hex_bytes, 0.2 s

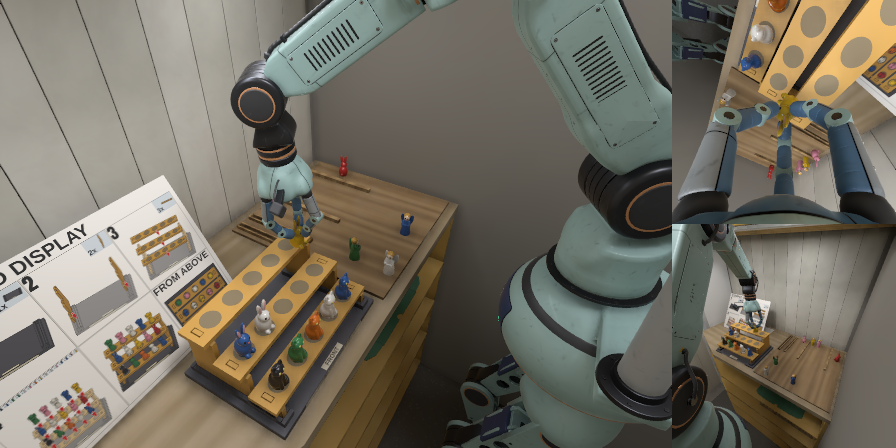R -71 441 543, 13 99 4, -86 9 50, 16, tips 0 -15 145, 14 9 146, -14 9 146. Base. Camera 643, 0 62 78, 100 0 0

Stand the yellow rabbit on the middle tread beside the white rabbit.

A3E7737D3800800800FF68008008008008008008177F97FC800800800
